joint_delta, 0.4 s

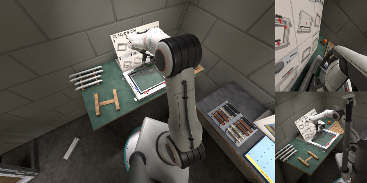R joints -38 35 88 -66 75 82, 641 276 59, -3 -9 -100, 74 -67 4, 40, tips 24 23 162, 21 108 164, 9 62 98, -14 57 86, -31 57 77. Torso joints 470. Base. Camera 4 179 698, 46 15 -87, 32 -95 0

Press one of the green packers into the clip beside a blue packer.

R500496502505499497494t497504502i500498501m500501506r500500506l501499506 B500500500
